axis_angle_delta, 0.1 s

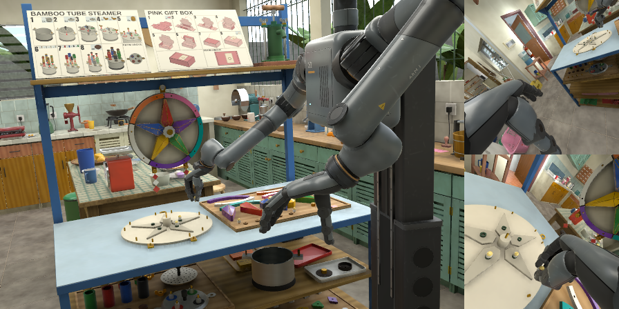R 479 -506 924, -1 0 -100, 65 -76 -1, 4, tips 17 38 123, 25 59 125, 6 57 124, -13 42 57. L 300 367 1083, 18 -10 -98, -86 47 -20, 96, tips 17 13 122, 29 -106 123, 6 -107 125, -18 -107 121. Base. Camera 504 1133 1381, -11 -98 -18, -99 12 -7

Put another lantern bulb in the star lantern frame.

right position: 5.2 -0.9 0.1; rotation: 0.01 -0.11 0.99 4.8; gripper: 0.0; thumb: 0.1 1.1 -0.4; index: -0.1 -0.7 -0.2; middle: 0.0 -0.6 -0.3; ring: 0.0 0.0 0.0
left position: 0.0 0.0 0.0
base: 0.0 0.0 0.0
